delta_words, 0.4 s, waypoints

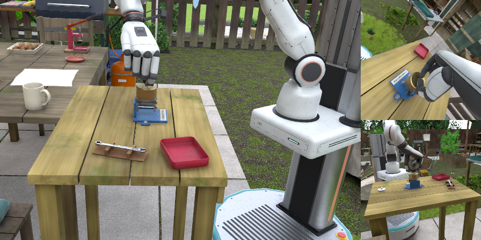R -88 367 1093, -2 100 -1, 38 0 -92, 0, tips 24 53 154, 26 78 157, 9 64 89, -14 60 79, -31 59 72. Base. Camera 477, 2 40 91, 100 -6 0

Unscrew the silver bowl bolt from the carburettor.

R right 1 down 1 ccw 3 tipright 1t501506497i501495496m500500500r500500499l501500500 B500500500
